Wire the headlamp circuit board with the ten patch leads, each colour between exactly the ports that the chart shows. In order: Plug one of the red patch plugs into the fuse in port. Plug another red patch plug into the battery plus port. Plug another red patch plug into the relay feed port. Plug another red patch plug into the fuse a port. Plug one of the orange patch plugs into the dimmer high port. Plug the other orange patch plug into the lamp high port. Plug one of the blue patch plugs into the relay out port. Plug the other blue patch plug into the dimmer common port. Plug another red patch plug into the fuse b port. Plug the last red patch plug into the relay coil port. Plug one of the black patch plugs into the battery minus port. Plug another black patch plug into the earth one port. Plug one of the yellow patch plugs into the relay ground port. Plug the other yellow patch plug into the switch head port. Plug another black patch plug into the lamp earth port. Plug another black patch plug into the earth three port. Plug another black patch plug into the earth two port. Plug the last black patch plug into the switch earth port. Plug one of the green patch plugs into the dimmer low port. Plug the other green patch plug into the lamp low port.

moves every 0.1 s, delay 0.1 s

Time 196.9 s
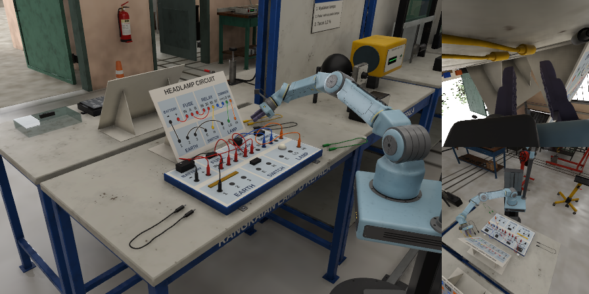C526 R539669677421559482522500402027e623612623

R496511498
R499508500
R500503500
R500501500500500500492
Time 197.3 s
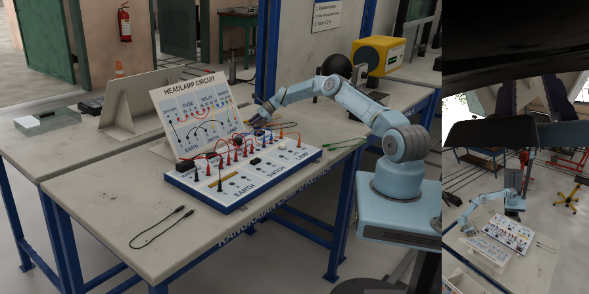C526 R537673676421559482522500402027e621615623

R500500498
R500500497
hold
hold
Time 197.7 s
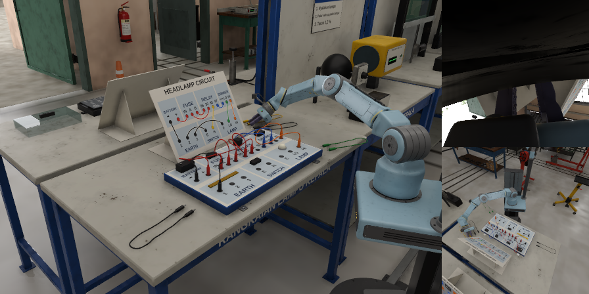C526 R537673675421559482522500402019e622614623

hold
R500500500500500500481
hold
hold
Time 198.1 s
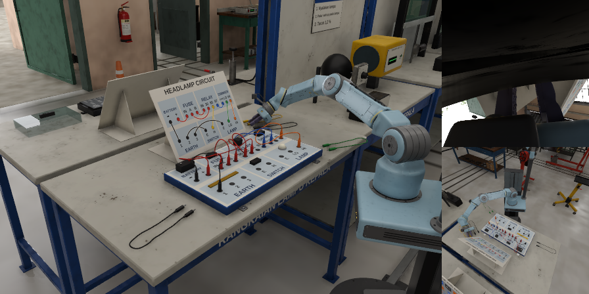C526 R537673675421559482522500402018e622614623

hold
hold
hold
hold
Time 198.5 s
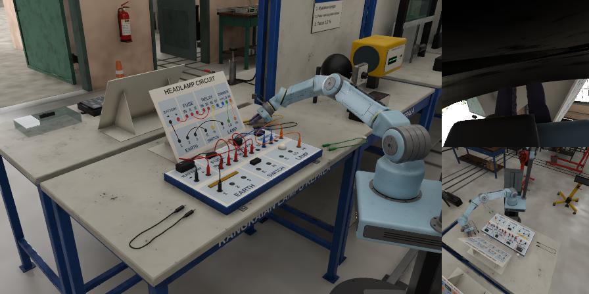C526 R537673675421559482522500402011e622614623

hold
R502490497
R505478493
R509461487e517461496
R510449482
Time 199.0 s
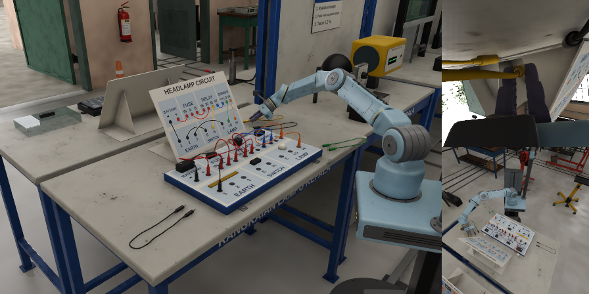C526 R538667673421559482522500402011e624609623

R512441482
R510438483
R509437484
R509435484
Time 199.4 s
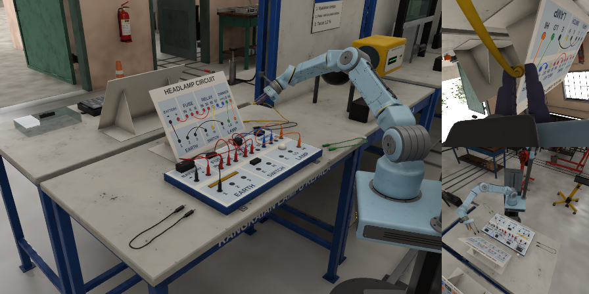C526 R543641665421559483522500402011e632586616

R510436485
R509437486500499500500e509467478
R509436486e509471478
R509437486
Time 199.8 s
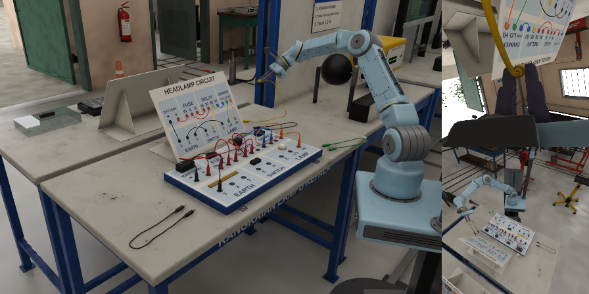C526 R547612658421559482522500402011e636568606

R508438486
R508437486
R509436486
R510438485
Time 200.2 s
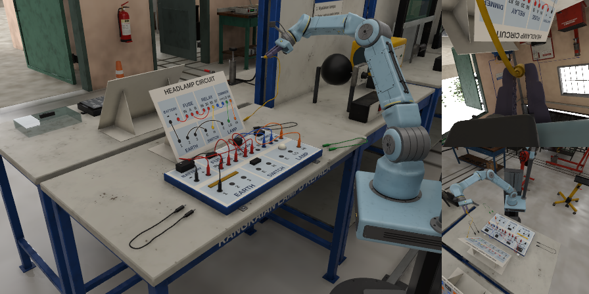C526 R552584652421559483522500402011e638557595

R510445485
R511448484
R513455481500499500500
R516459478
